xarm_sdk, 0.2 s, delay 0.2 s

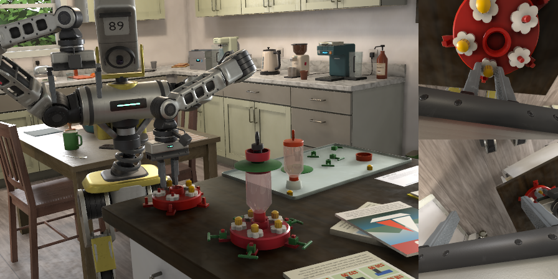R 291 -178 305, 0 0 -100, 0 100 0, 110. L 396 36 54, 0 0 -100, 14 -99 0, 25. Base. Camera 1742 -346 486, -91 34 -22, 36 93 -5
right.set_servo_cartesian([290.8, -177.9, 304.8, 179.9, 0.1, 179.9])
right.set_gripper_position(850)
left.set_servo_cartesian([396.0, 36.1, 54.2, 180.0, 0.1, 7.9])
left.set_gripper_position(190)
base.move(0.0, 0.0, 0.0)

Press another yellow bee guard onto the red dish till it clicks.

right.set_servo_cartesian([290.9, -177.9, 304.7, 179.9, 0.1, 180.0])
left.set_servo_cartesian([400.7, 46.2, 78.6, 180.6, 1.0, 5.4])
base.move(-0.1, 0.1, 0.0)
